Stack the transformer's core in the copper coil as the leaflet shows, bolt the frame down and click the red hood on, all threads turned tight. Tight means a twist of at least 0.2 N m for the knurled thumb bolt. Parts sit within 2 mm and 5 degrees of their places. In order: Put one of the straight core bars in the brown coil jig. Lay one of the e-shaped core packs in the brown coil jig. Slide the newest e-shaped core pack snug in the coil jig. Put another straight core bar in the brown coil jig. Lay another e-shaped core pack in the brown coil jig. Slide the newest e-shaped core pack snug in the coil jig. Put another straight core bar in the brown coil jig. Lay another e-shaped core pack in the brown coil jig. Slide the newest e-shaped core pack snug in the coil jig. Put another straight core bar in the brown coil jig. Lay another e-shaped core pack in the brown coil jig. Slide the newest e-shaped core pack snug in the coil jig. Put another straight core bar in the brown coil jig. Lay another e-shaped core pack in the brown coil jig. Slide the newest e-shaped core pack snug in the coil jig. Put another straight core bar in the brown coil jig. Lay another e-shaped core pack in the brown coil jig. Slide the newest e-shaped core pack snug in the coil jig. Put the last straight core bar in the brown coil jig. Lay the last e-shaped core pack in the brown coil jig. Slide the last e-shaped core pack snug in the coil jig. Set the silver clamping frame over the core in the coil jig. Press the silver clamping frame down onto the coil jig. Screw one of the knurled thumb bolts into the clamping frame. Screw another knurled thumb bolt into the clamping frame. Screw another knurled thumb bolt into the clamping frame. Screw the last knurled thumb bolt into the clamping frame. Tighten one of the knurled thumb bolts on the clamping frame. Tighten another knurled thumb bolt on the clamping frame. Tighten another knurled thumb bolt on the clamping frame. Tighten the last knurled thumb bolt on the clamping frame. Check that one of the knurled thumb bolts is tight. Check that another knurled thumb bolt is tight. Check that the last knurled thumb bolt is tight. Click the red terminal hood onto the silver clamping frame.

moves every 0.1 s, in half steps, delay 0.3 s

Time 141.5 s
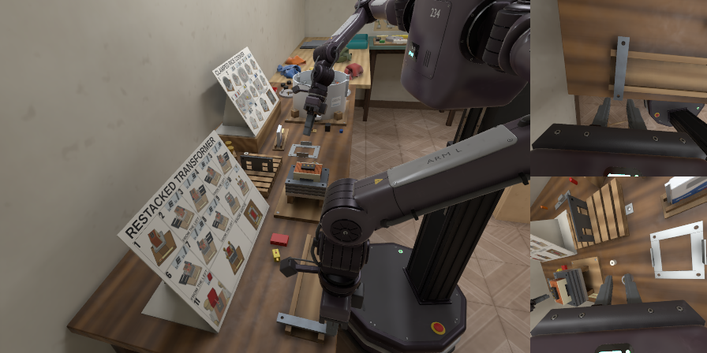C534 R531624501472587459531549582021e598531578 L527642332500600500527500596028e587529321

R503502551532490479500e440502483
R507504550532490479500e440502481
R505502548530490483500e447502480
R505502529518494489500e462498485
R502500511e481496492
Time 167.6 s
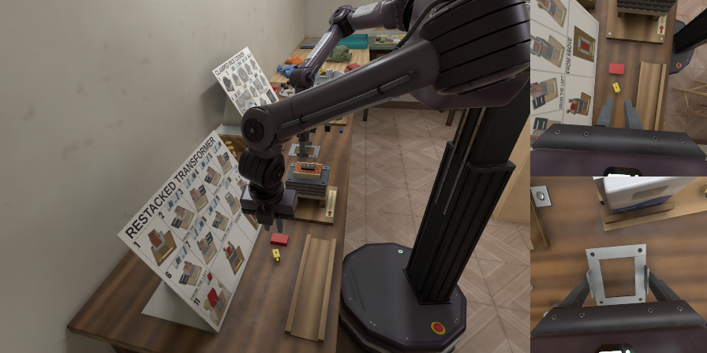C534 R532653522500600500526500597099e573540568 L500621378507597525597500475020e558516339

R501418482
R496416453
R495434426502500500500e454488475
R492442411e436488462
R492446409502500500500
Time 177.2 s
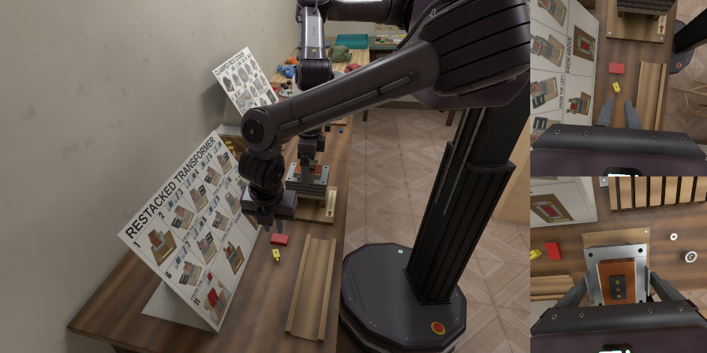C534 R526623438500600500526500597110e535520503 L499621377507596525597500475020e558516339

hold
hold
hold
R504500501
hold
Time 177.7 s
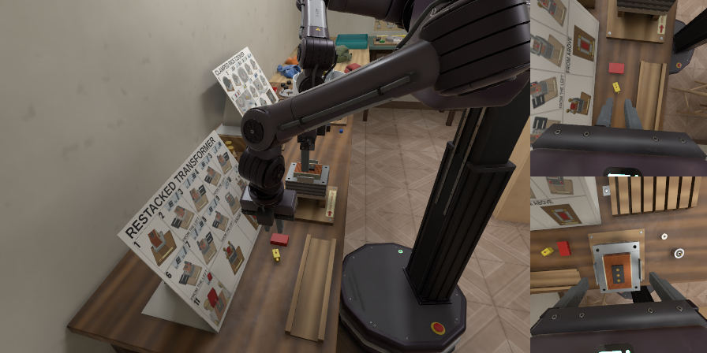C534 R526613439500600500526500597110e536512505 L499621377507596525597500475020e558516339

R504500501
R504500501
hold
hold
R467494535501500506460
R431488567504500513460
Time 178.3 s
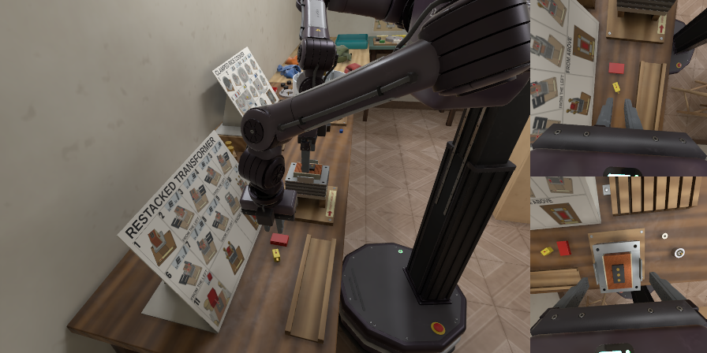C534 R526613438500600500526500597110e536512505 L499621377507596525597500475020e558516339

R417488578503500515460
R418494579503500515500
R419498577505500517500
R419504575505500517460e507494528
R419510575503500517460e506500525
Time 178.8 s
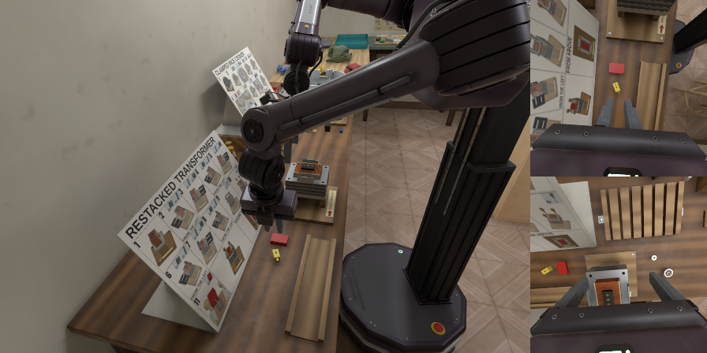C534 R511611451491600502525500597109e537510512 L499621378507597525597500475020e558516339

R419512575503500515461e504506523
R421516577505500515500e502516523
R421516577505500517500e501532529
R421516575503500517500e501534527
R421516575503502515500e502542525
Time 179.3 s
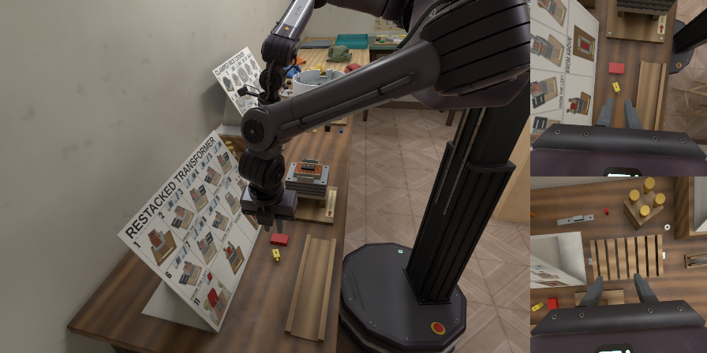C534 R488614471477597506525500597047e539509521 L499621377507596525597500475020e559516339

R421514575505502517500
R426518572505500515500e500538510
R446536551502498511500e497550504
R470552529501500508500
R490538510
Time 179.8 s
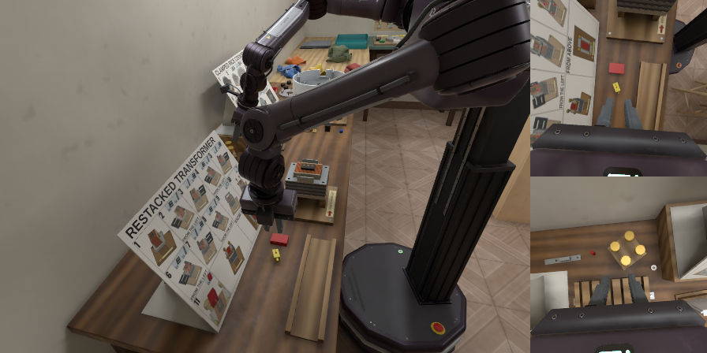C534 R465619491463592510526500597034e539517529 L499621378507597525597500475020e559516339

hold
R504498499
hold
R504500501
R502512500
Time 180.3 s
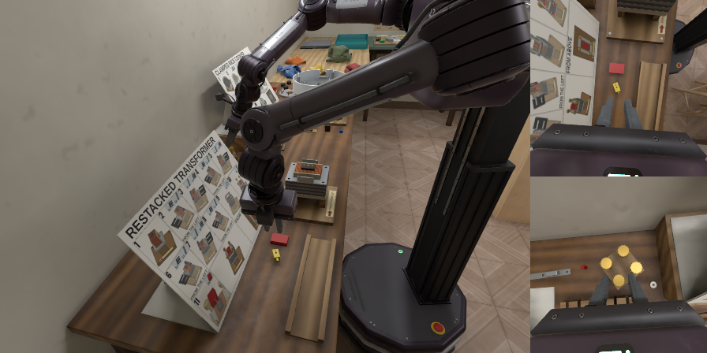C534 R459627497459591511526500597034e539526529 L499621378507597525597500475020e559516339

R502524500
R504528501
R502522502
R504516503
R504512503
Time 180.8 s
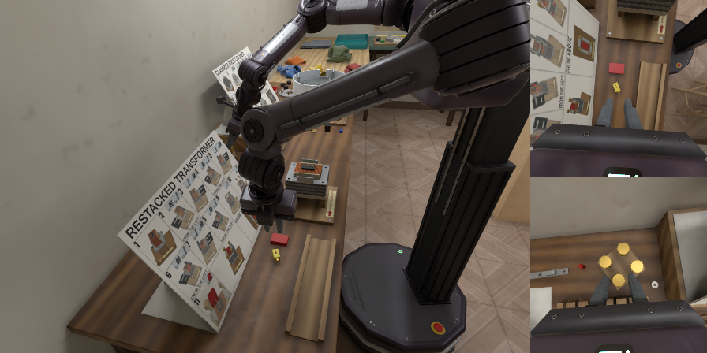C534 R459631497459591511526500597034e539527528 L499621378507597525597500475020e559516339

hold
R502500500
hold
hold
hold
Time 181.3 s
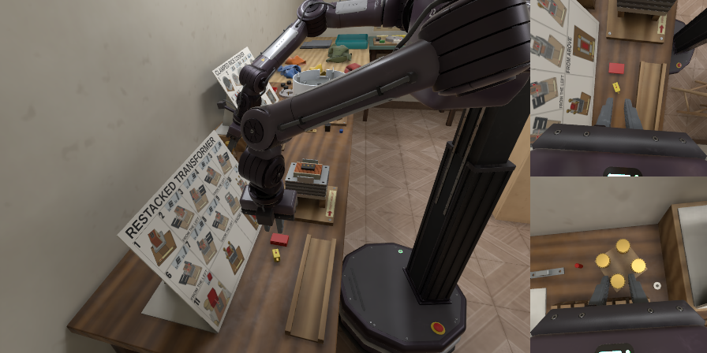C534 R459634497459591511526500597034e538530528 L499621378507597525597500475020e559516339

hold
hold
R502496502
hold
hold
hold
R502498500500500500466
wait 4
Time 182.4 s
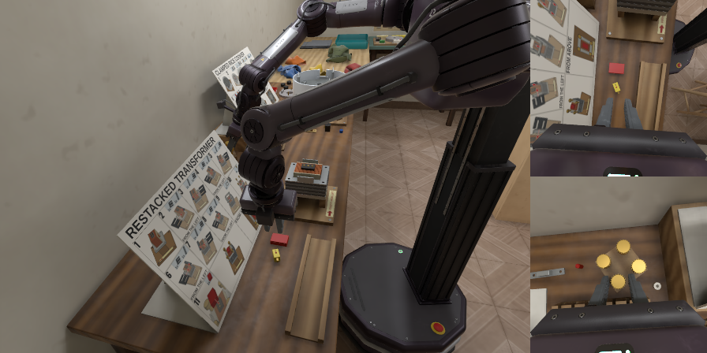C534 R459634497459591511526500597034e538530527 L499621378507597525597500475020e559516339

hold
hold
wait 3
R504452503
R504406503
R504384503
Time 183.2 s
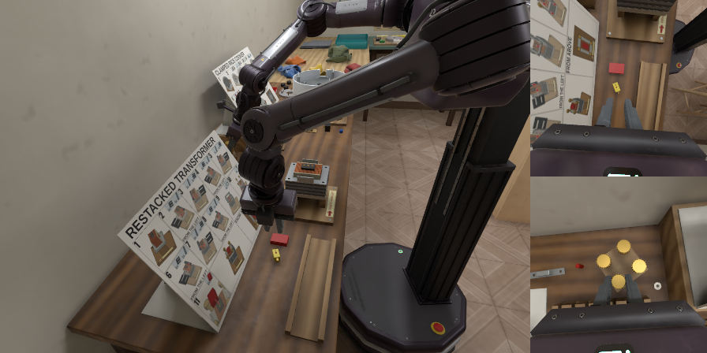C534 R459634497459591511526500597023e538530527 L499621377507597525597500475020e559516339

R509392496
R528420467500494500500e506452501
R550452438500490500500
R563472422500488498500
R568478415500488498500
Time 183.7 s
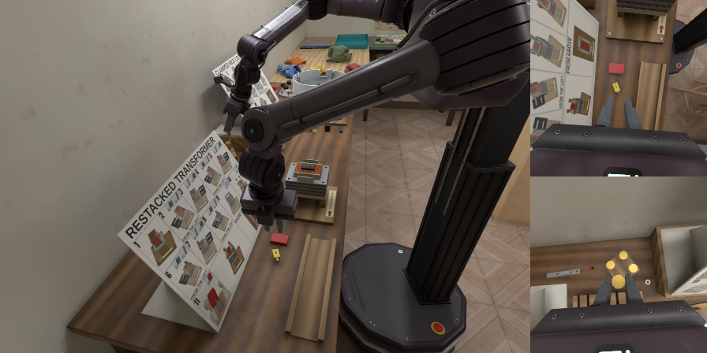C534 R460610496459590510525500597023e541518533 L500621378507597525597500475020e559516339

R569482413500488500500
R568482415500486500500
R568482417500486500500
R570482417500488500500
R568482415500488500500e489486449
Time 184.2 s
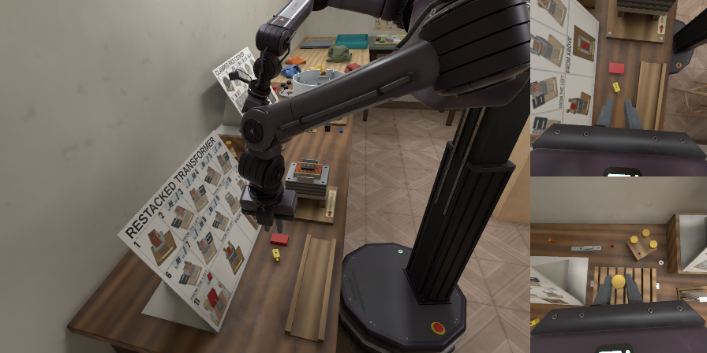C534 R478603473458591506513500599023e541512530 L499621377507596525597500475020e559516339

R568482415500486500500
R568482417500486500500
R568484417498488500500
R568488419498488500500e498480433
R562496426500488500500e503474425
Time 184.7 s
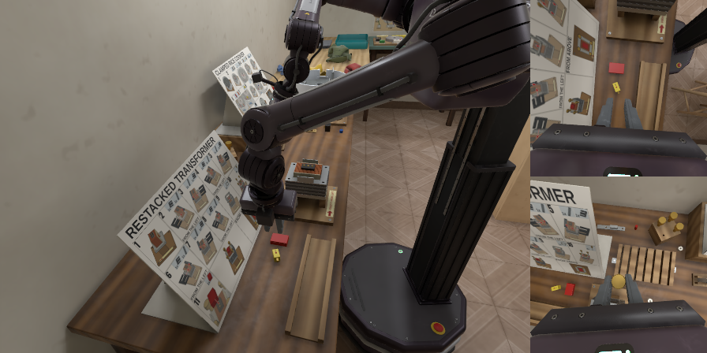C534 R496599450457590500501500600023e538508518 L499621377507596525597500475020e558516339

R541522455e500498447
R517544483500496498500e494522477
R502536500
hold
hold
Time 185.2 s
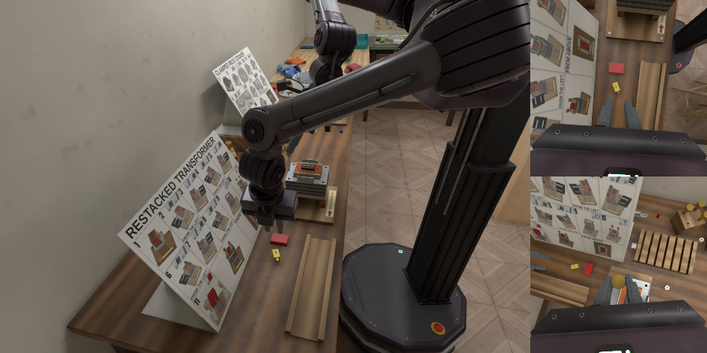C534 R511600432458591497491500600023e538505501 L500621377507596525597500475020e558516339

hold
hold
R504498501
R502500502
R502506502
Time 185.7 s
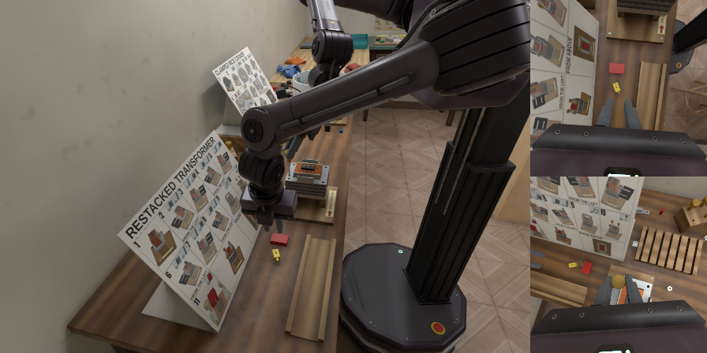C534 R510604432458591496491500600023e537507500 L499621378507597525597500474020e558516339

R502508502
R502508502500500502500
R502510502
R504510503
R504510503
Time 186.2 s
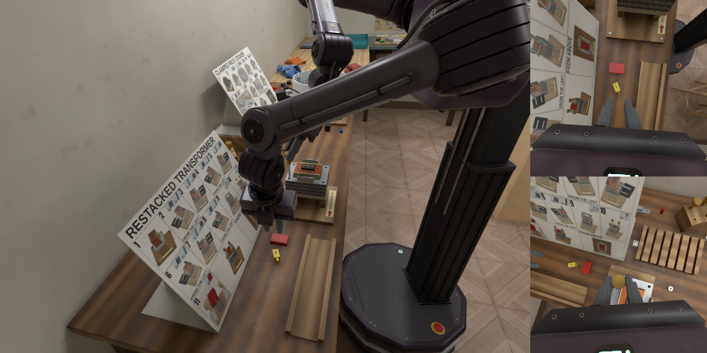C534 R510605432458591496491500600023e537508500 L499621377507597525597500475020e558516339

R504510503
R502510502
R502508502
R502508500
R502510500
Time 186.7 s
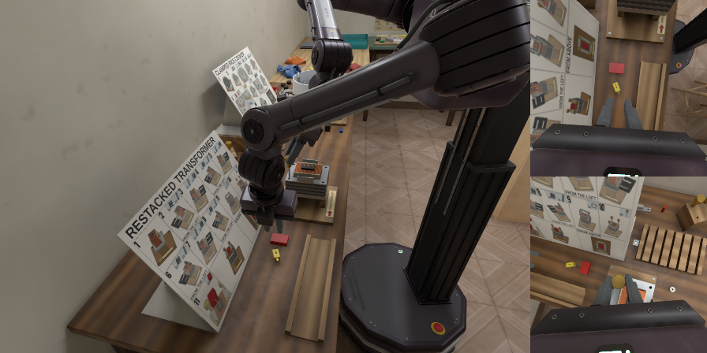C534 R511608432458591496491500600023e537510499 L499621377507596525597500475020e558516339

R504510503
R504508503
R504508503
R502510502
R502510502
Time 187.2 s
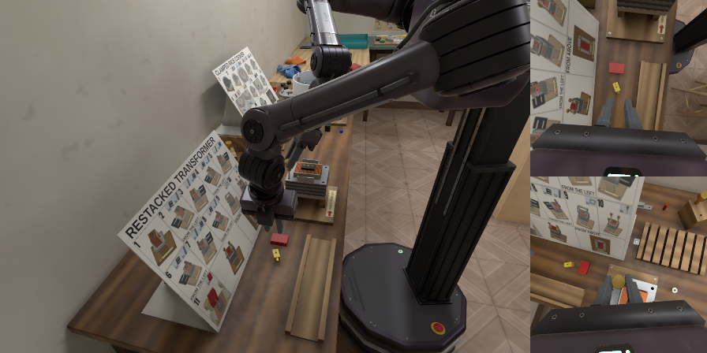C534 R510611432458591496491500600023e536512499 L499621377507596525597500475020e558516339

R502510502
R502510500
R504508501
R504508503
R502510502
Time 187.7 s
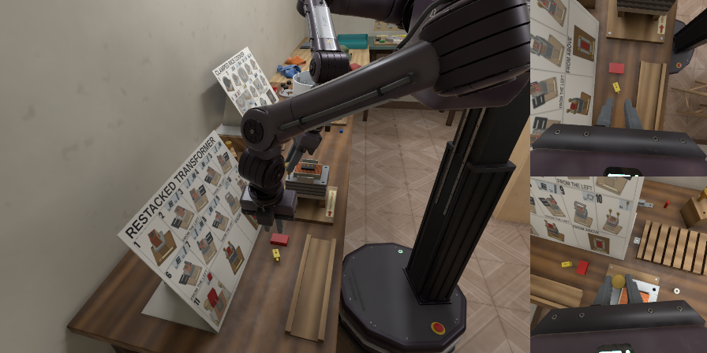C534 R510615432458591496491500600023e536514498 L499621377507596525597500475020e558516339

R502510502
R502506502
hold
hold
R502500502500500500511
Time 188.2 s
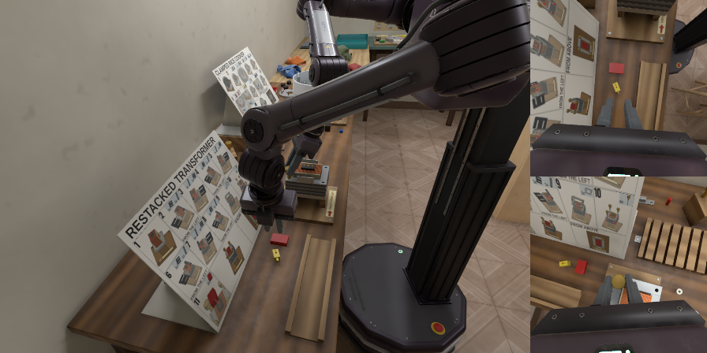C534 R510618432458591496491500600024e536516497 L499621377507596525597500475020e558516339

hold
hold
hold
hold
hold
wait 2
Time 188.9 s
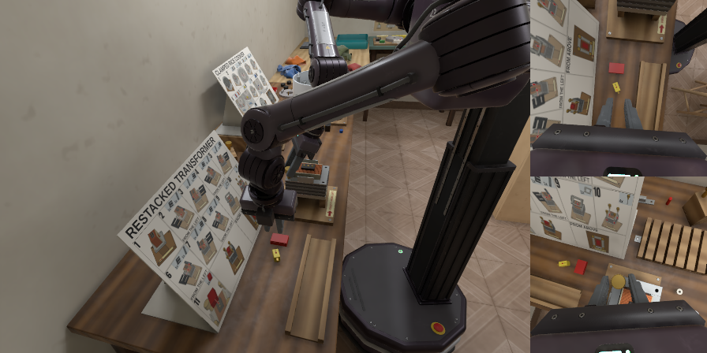C534 R510618432458591496491500600034e536516497 L499621377507596525597500475020e558516339

R493464517500502500500
R479434535500506500500
R460446562498508500500e506464556
R446474586500510500500
R438494594500512500500
R436502592500512500500
R439506590500512500500
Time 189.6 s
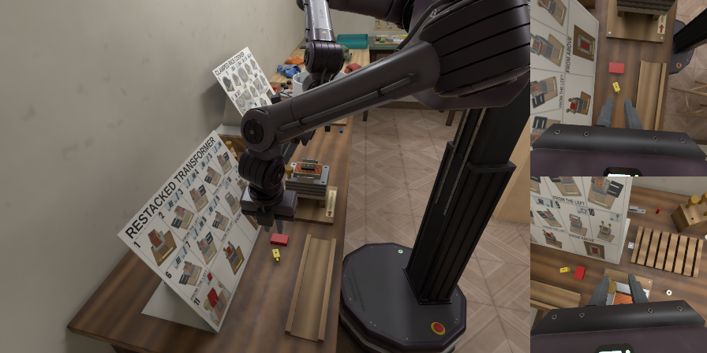C534 R505609439458591497494500600034e536510506 L500621377507596525597500475020e558516339

R439510590500512500500
R441516591500512502500e509510540
R441518591500512502500
R441518591500512500500
R439520590500512500500e505532529
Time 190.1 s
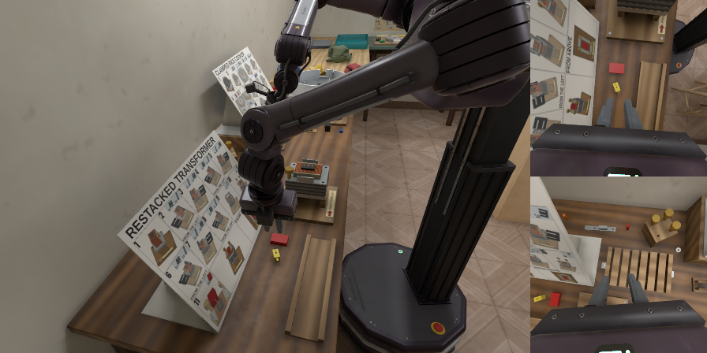C534 R487610464458591502506500600034e539510523 L499621377507596525597500475020e558516339

R439518590500512502500e505538529
R441518591500512502500
R441518591500512500500
R444520585500510500500e497542504
R460538562500508502500
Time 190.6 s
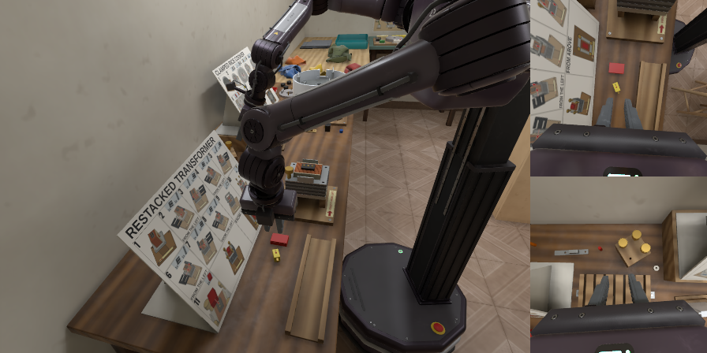C534 R469615488459591507517500599034e541516533 L499621377507596525597500475020e559516339

R479554537
R494538513
hold
R504498501
R504496501500502500500
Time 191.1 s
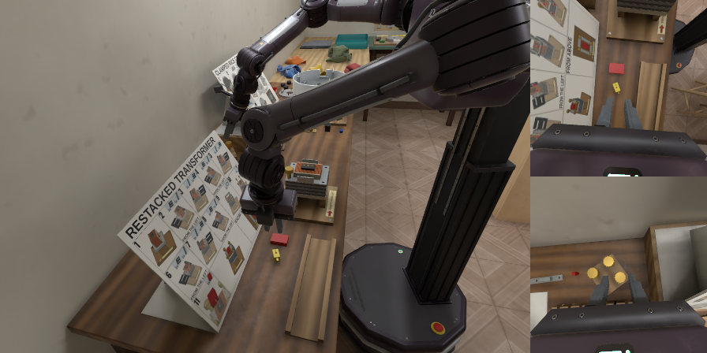C534 R456625507459591510525500597034e541526534 L499621378507597525597500475020e559516339

hold
R502500500
R502502500
R502512502
R500522502
